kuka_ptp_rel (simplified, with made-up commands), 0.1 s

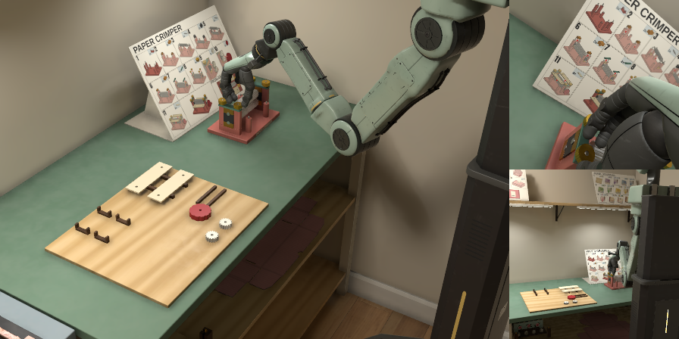R joints 13 25 99 7 -88 -10, 701 -99 133, 0 0 -100, 100 -2 0, 28, tips 20 33 148, 31 80 150, 8 80 150, -13 49 80. Torso joints 637. Base. Camera -440 1326 1099, 50 -67 -55, -79 -62 3

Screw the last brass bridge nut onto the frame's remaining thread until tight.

PTP_REL {A1 -0.05, A2 -0.23, A3 -0.07, A4 -0.03, A5 0.31, A6 0.00}
GRIP(27.7)
